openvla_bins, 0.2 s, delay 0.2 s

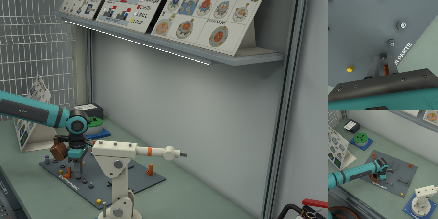R -349 259 1534, -5 94 33, -10 32 -94, 21. Base. Camera 797, 4 -94 -33

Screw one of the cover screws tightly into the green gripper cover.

128 128 128 128 128 128 1 128 128 128
